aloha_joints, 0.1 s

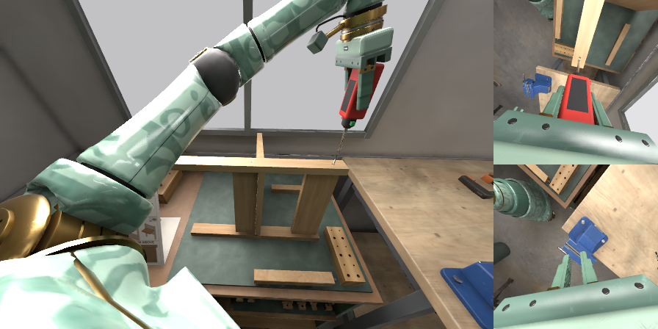R joints 121 37 -108 62 -115 128 -112, 553 -319 423, -9 0 -100, 100 -1 -9, 18. L joints 112 16 -69 57 -129 131 125, 566 91 526, 10 -29 -95, 81 58 -9, 42. Torso joints 369. Base. Head 38 39. Camera 122 53 647, 61 48 -63, 62 -79 0
[1.961, 0.283, -1.198, 0.992, -2.259, 2.292, 2.187, 0.38, 2.105, 0.639, -1.882, 1.077, -2.006, 2.236, -1.952, 0.17, 0.369, 0.000, 0.000, 0.000, 0.666, 0.684]

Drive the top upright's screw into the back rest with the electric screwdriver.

[1.941, 0.290, -1.197, 1.013, -2.260, 2.285, 2.201, 0.29, 2.105, 0.637, -1.883, 1.072, -2.005, 2.237, -1.955, 0.17, 0.369, 0.000, 0.000, 0.000, 0.666, 0.684]
